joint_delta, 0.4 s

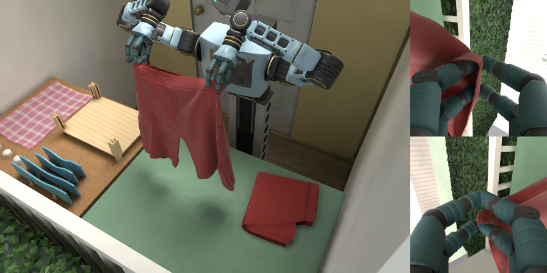R joints 138 65 -80 125 -92 94 59, 430 -227 595, 83 -1 -56, -56 0 -83, 0, tips 19 -3 131, 19 6 132, -19 8 130, -19 -7 129. L joints 134 40 -77 119 -95 99 77, 431 104 595, 82 -1 -57, 57 0 82, 0, tips 19 8 129, 19 -6 129, -19 -7 129, -19 7 129. Torso joints 745. Base. Camera 1150 541 1282, -56 -38 -74, -51 86 -6

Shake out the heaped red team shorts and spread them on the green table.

R503470507447504511476500t500523484i500463473m500469478r500530479 L507484506449505507465500t500482490i500527482m500528481r500472482 B500500500
